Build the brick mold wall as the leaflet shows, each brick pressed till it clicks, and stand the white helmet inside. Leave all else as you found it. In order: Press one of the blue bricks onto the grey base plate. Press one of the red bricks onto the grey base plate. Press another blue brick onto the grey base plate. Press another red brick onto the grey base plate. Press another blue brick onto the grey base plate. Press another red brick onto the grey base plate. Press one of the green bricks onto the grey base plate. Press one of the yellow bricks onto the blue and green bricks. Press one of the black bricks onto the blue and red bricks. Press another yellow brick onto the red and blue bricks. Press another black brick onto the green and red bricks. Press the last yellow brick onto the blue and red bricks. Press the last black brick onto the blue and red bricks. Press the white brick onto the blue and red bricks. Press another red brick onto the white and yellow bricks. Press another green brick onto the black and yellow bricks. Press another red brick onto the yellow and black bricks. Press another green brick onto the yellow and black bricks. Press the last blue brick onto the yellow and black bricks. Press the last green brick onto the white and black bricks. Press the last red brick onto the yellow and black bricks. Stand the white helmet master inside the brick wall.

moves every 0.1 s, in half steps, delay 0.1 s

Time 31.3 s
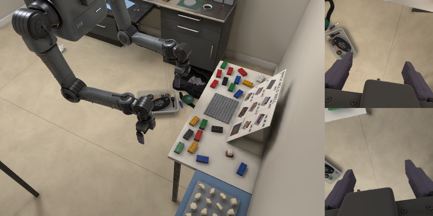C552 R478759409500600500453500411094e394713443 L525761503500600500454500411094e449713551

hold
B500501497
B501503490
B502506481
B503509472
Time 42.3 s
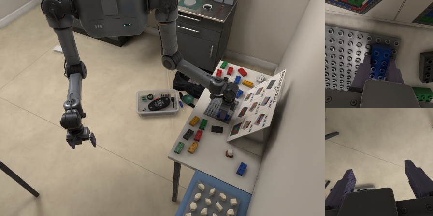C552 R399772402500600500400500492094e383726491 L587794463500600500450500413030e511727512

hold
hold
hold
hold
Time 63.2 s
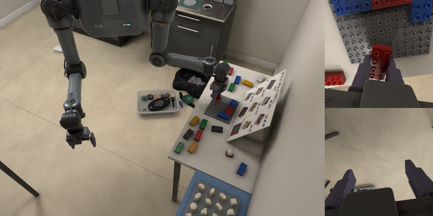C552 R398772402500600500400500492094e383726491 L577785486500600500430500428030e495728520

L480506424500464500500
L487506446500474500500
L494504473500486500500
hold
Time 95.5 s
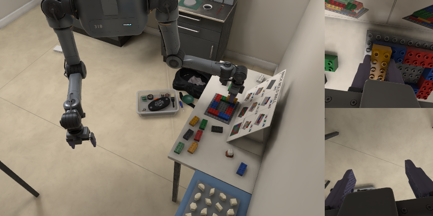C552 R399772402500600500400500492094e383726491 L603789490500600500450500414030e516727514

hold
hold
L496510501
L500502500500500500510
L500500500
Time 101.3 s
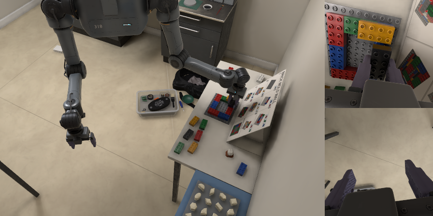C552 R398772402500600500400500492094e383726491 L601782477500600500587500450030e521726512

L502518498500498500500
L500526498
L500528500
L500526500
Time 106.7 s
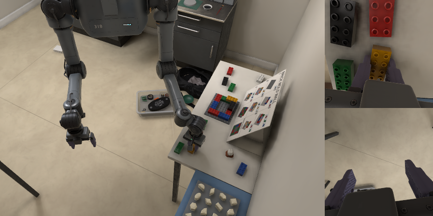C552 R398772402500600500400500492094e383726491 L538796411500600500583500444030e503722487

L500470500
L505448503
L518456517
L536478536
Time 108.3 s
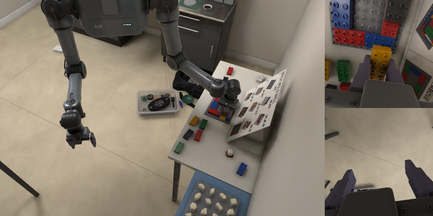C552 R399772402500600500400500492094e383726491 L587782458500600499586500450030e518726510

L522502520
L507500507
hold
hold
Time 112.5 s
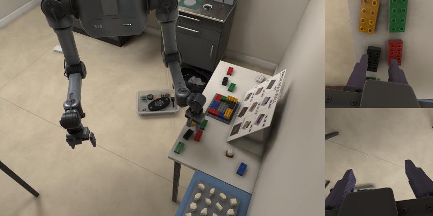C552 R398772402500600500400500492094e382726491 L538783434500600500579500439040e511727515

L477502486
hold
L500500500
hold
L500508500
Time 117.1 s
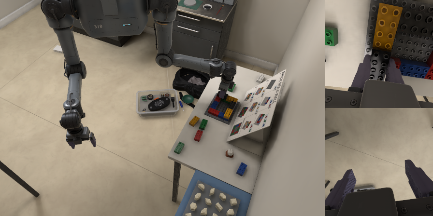C552 R398772402500600500400500492094e383726491 L590788497500600500450500414030e502728518

hold
hold
L496516501
L494524501
L494524501
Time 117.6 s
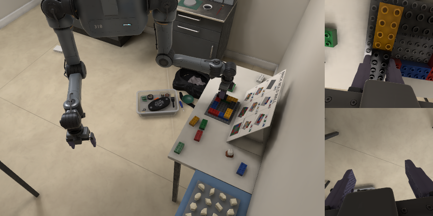C552 R399772402500600500400500492094e383726491 L590789497500600500450500414030e502728518

hold
hold
L496510501
L500502500500498500510
L500500500
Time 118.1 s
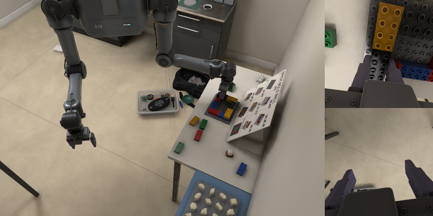C552 R399772402500600500400500492094e383726491 L590790497500600500450500414030e502728518

hold
hold
hold
hold
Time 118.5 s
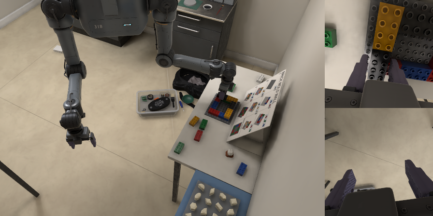C552 R398772402500600500400500492094e383726491 L590790497500600500450500413040e502728518

L500496500
L500480500
L498464498
L485470485500488502500
L467484470500472502500
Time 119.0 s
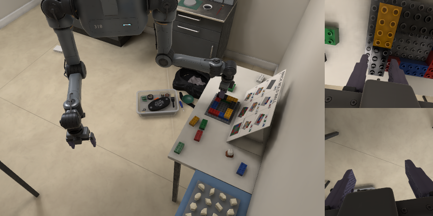C552 R399772402500600500400500492094e383726491 L590785497500600500450500413040e502728519

L450490455500456500500
L438490445500446500500
L430490437500440500500
L429492433500436500500
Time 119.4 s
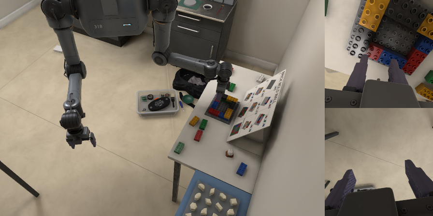C552 R398772402500600500400500492094e383726491 L578782486500600500485500401040e496727525

L427496431500434500500
L427498431500436500500
L427502433498436500500
L427506433498436502500
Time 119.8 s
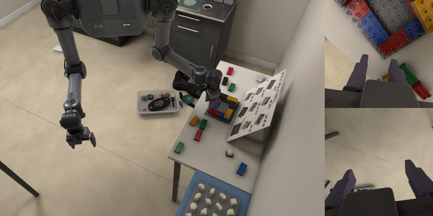C552 R398772402500600500400500492094e383726491 L562781471501600501534500406040e498727532

L430508437498438502500
L437508441500444500500
L450508455500456500500
L465506466500468500500
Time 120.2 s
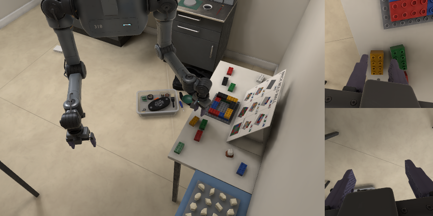C552 R398772402500600500400500492094e383726491 L548783459500600500568500427040e502727533

L480504482500482500500
hold
hold
hold
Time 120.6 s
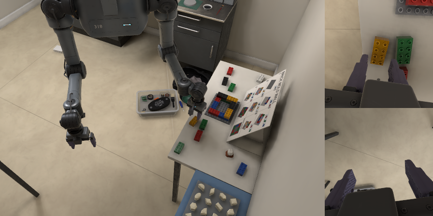C552 R398772402500600500400500492094e382726491 L543784455500600501579500438040e505727531

hold
L502536500498502500500
L502568500
L496562499500502502500
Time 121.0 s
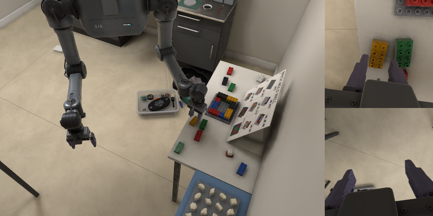C552 R399772402500600500400500492094e383726491 L544791455500600500578500438040e498727527

L498538500500502500460
L502516502
hold
hold
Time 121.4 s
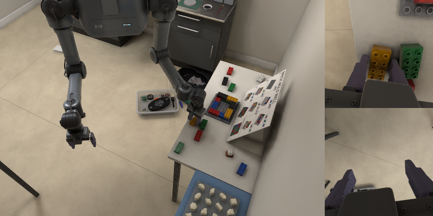C552 R399772402500600500400500492094e383726491 L544796455500600500578500437036e494727524

L500500500
hold
L500496500
L500472500
L505448503
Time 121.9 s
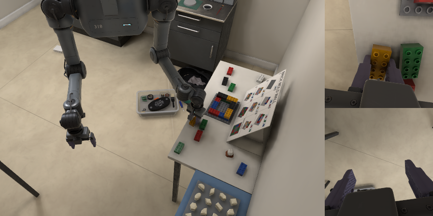C552 R398772402500600500400500492094e383726491 L544795455500600500578500437030e496727526

L520454518502498500500
L538470535500496502500
L558476555500492502500
L573474569500490500500
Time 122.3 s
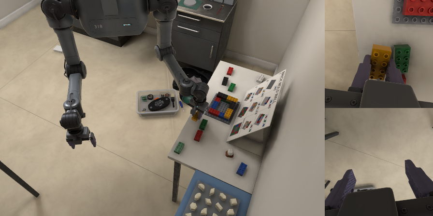C552 R399772402500600500400500492094e383726491 L548786459500600500579500438030e500727530

L586478578500490498500
L588484582502490500500
L586492578502490500500
L580496571500490500500
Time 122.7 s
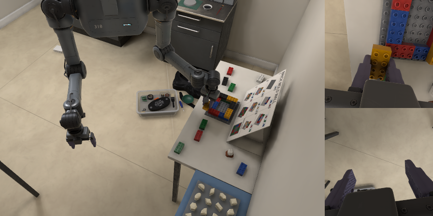C552 R398772402500600500400500492094e383726491 L568781477499600500584500445030e500727530

L563502559500492500500
L545506542502494498500
L525504521
hold
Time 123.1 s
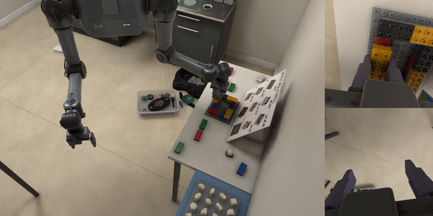C552 R399772402500600500400500492094e383726491 L580782488499600499586500450030e502728526

hold
hold
L500508498
L500518498
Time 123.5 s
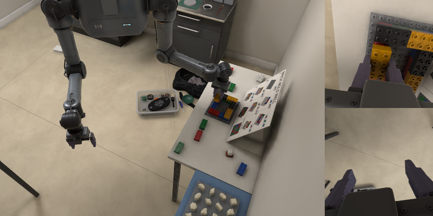C552 R398772402500600500400500492094e383726491 L581782489500600500587500450030e502728526

L498526498
L500528500
L500524502
L500518500
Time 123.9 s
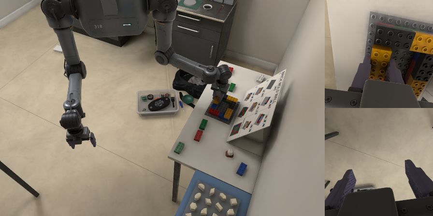C552 R398772402500600500400500492094e383726491 L581788489500600500587500450030e500728522

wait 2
L498504500
hold
L498506500
L496516501
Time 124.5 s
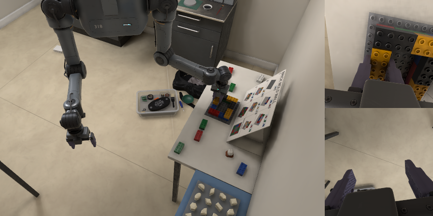C552 R399772402500600500400500492094e383726491 L581789489500600500587500450030e500728521

L494524501
L494524501
hold
hold
L498510500
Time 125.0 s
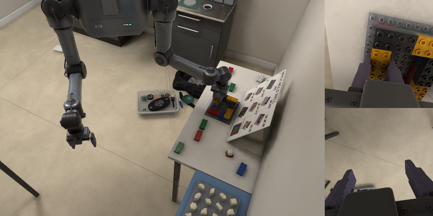C552 R399772402500600500400500492094e383726491 L581790489500600500587500450030e500728520

L500502500500500500510
L500500500
hold
hold
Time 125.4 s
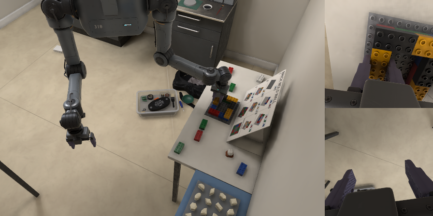C552 R398772402500600500400500492094e383726491 L581790489500600500587500450039e500728521

L500496500
L502480500
L503464504
L511468524500498500500
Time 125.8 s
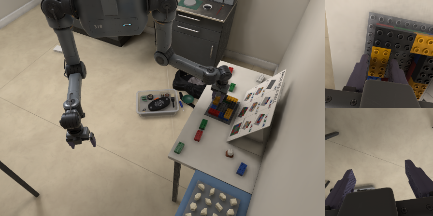C552 R398772402500600500400500492094e383726491 L581785489500600500587500450040e501728524

L522482549
L534486575500496500500
L544486593500494500500
L549490608500492500500
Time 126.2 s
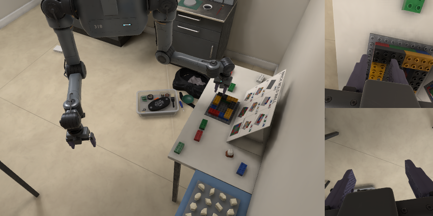C552 R398772402500600500400500492094e383726491 L588782504500600500588500453040e503728525

L552498612500492500500
L548506606502494500500
L544510595502494500500
L534510577
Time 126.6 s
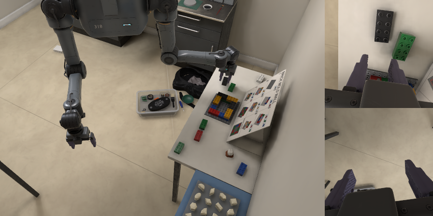C552 R398772402500600500400500492094e383726491 L598782528500600500591500458040e511727523

L526508556500496500500
L514506530
hold
hold
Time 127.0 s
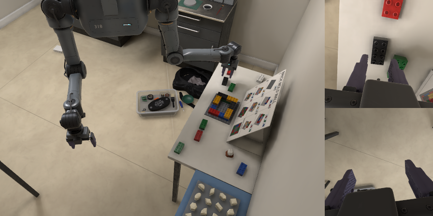C552 R399772402500600500400500492094e383726491 L602784535500600499591500459040e515727522

hold
L500536500502496500500
L500570498502490500500
L497562496
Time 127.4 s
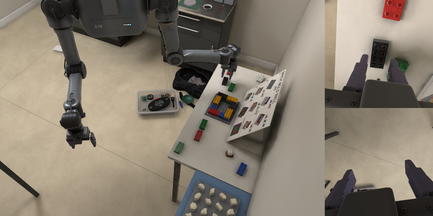C552 R399772402500600500400500492094e383726491 L602791535500600500593500462040e516727519

L500536500
L502516502
hold
hold
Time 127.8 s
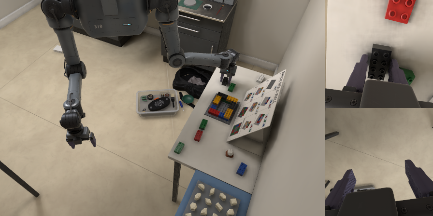C552 R398772402500600500400500492094e383726491 L602796535500600500593500463040e517727516

L500500500500500500460
hold
hold
hold
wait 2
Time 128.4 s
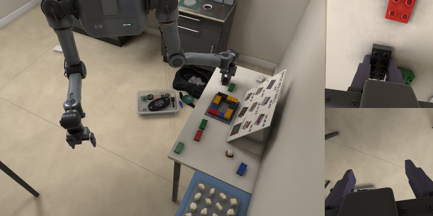C552 R398772402500600500400500492094e383726491 L602796535500600500593500463031e517727516

L500494500
L500470500
L497448496
L490454482
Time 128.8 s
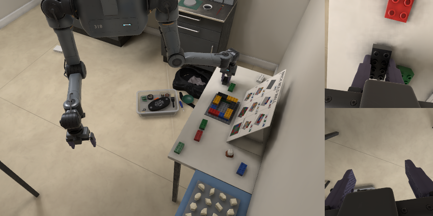C552 R398772402500600500400500492094e383726491 L602793535500600500593500463030e517727517

L480470461498502500500
L469474437498504500500
L462468422500506502500
L458468415500506502500
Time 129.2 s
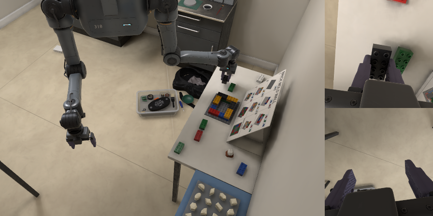C552 R398772402500600500400500492094e383726491 L598785527500600500592500462030e511728521

L457474409500506500500
L454486403498508500500
L451496402498508500500
L453502401498506500500
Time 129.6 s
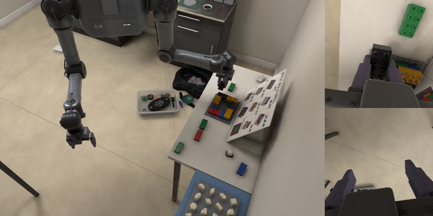C552 R398772402500600500400500492094e383726491 L587779504500600500590500456030e503727528

L454508403500506500500
L457510409500506500500
L461510418498506500500
L470508433498506500500
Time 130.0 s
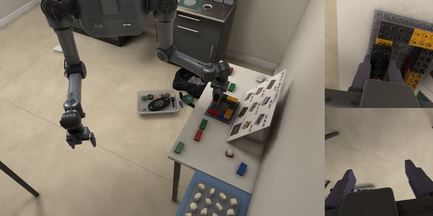C552 R398772402500600500400500492094e382726491 L577781484500600501588500452030e503727528

L478506451
L489504476
hold
hold
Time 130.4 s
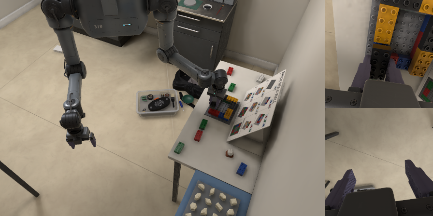C552 R398772402500600500400500492094e383726491 L573782475500600500587500450030e504728527

hold
L500508498
L498518498500502500500
L498526498
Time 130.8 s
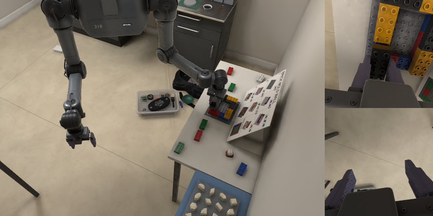C552 R399772402500600500400500492094e383726491 L573783475500600500587500450030e504728526

L500530502500500500500
L500524502
L500516500
L500508502
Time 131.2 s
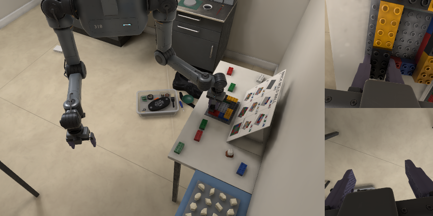C552 R398772402500600500400500492094e383726491 L572788475500600500587500450030e501728522

L500504502
hold
hold
L498514502
L495524503
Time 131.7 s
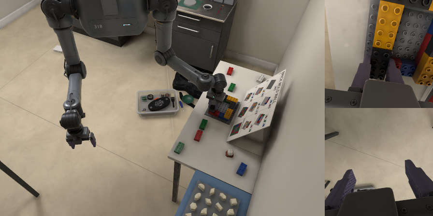C552 R398772402500600500400500492094e383726491 L573789475500600500587500450030e500728522

L495524503
hold
hold
L498510502
L500502500500500500510
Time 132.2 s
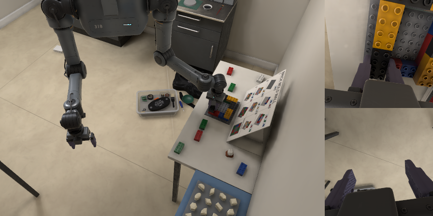C552 R399772402500600500400500492094e383726491 L573790475500600500587500450030e500728521

L500500500
hold
hold
hold
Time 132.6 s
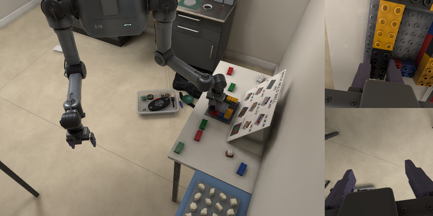C552 R398772402500600500400500492094e383726491 L573790475500600500587500450035e500728521

hold
L500496500
L500474500
L500454500
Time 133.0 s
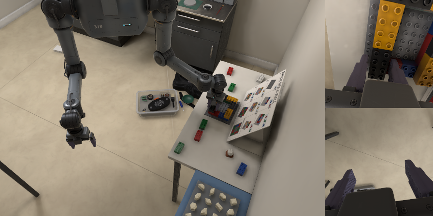C552 R398772402500600500400500492094e383726491 L573790475500600500587500450040e500728521

L502466502
L500490500
hold
hold
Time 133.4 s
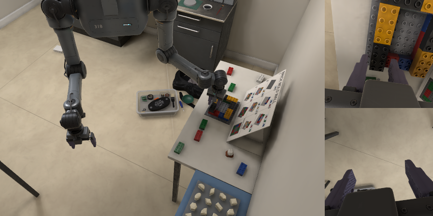C552 R399772402500600500400500492094e383726491 L573783475500600500587500450040e503728526

B499500500
B493504500
B483511500
B471519500
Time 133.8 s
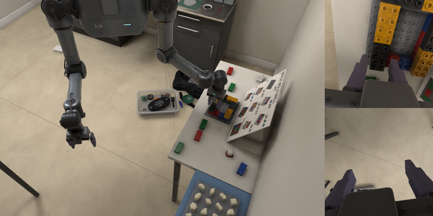C552 R399771403500600500400500492094e383726492 L573783475500600499587500450040e504728527

B461526500
B454530500
B451532500
B451531500
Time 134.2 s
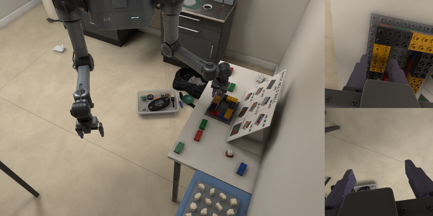C552 R408772420500600500400500492094e392726509 L582783492500600500587500450040e513728544

B454529500
B460525500
B470519499
B482512499
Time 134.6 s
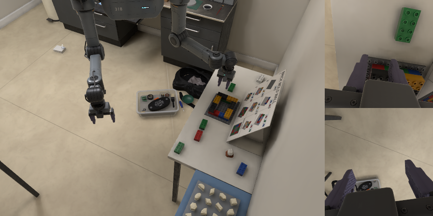C552 R419772442500600500400500492094e403726530 L594783514500600500587500450040e524728565

B493504500
hold
hold
hold
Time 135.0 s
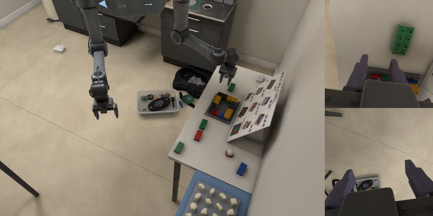C552 R422772447500600500400500492094e406726535 L596783519500600499587500450040e527728570

hold
hold
hold
L522494508
